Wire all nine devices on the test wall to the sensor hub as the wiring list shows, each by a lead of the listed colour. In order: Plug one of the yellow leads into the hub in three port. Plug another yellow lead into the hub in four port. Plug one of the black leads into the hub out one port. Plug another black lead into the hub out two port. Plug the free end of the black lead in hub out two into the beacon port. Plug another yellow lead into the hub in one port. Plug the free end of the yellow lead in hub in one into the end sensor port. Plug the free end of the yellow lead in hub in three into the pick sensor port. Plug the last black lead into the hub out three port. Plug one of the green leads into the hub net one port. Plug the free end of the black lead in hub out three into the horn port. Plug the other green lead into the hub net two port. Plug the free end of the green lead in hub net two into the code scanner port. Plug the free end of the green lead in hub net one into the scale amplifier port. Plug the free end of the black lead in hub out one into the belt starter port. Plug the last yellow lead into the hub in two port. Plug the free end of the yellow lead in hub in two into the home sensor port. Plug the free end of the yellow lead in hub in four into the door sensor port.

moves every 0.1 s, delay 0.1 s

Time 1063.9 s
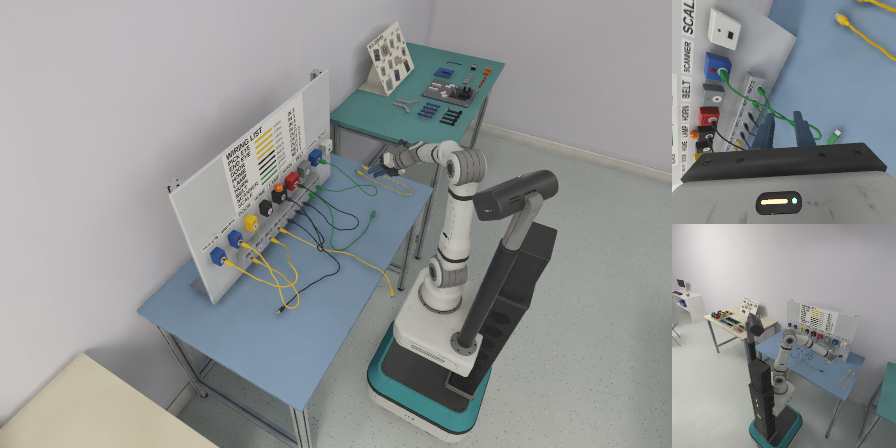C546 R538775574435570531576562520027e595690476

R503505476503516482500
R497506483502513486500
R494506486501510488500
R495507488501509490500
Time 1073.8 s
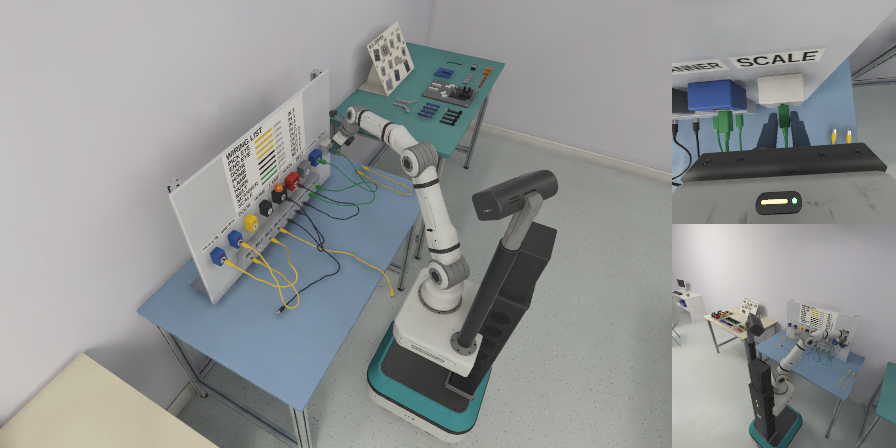C546 R496768609459588523549500587018e567709515

R507475470500497499500
R504479452499495499500
R499488439499492498500
R495496434498489497500
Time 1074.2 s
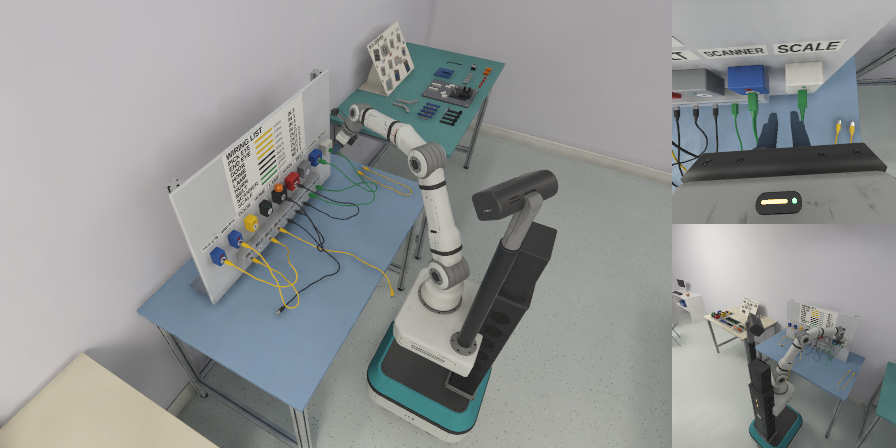C546 R498760595459589521545500589018e571702506

R492502432498486497500
R491504432498485497500
R491504431498484496500
R491505431499483495500
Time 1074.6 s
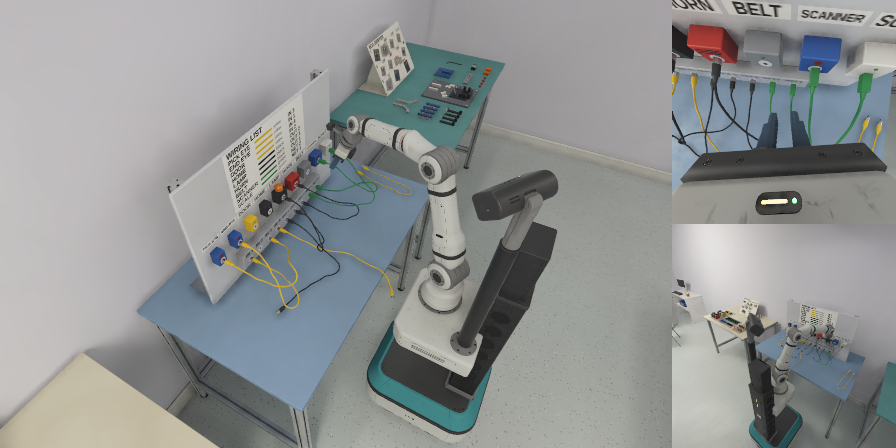C546 R495760565460591511525500597018e578694488

R491507431499482495500
R492510432499481496500
R492515433499481496500
R492519435499481495500
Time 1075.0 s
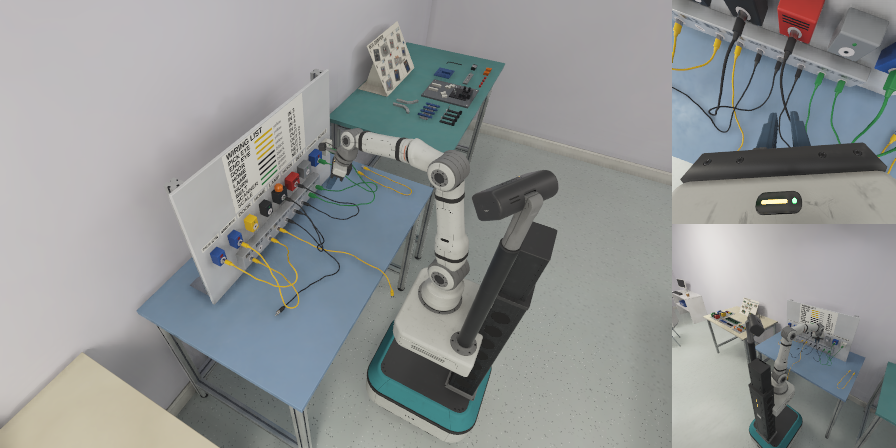C546 R491764538464593501500499600018e582691478

R493522436499481495500
R493525437499481495500
R493527437500481496500
R492527438501481496500
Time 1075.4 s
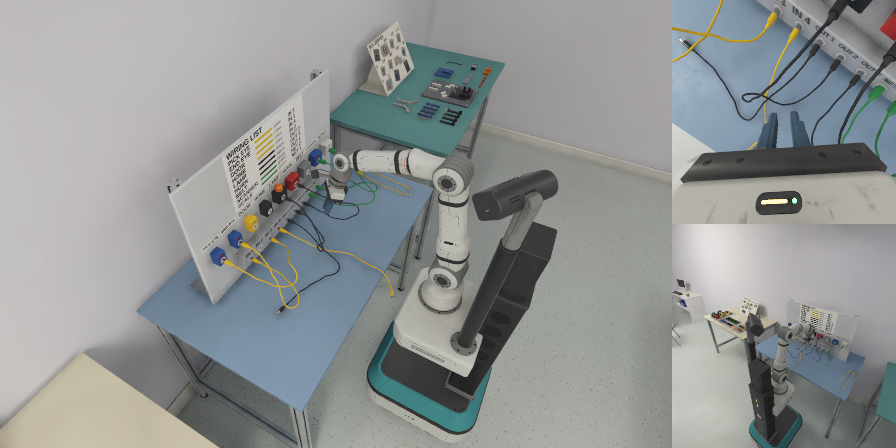C546 R489772516470595493478500598018e583691473

R492527438501482496500
R493528439501483496500
R493531441501485497500
R494536446501486497500
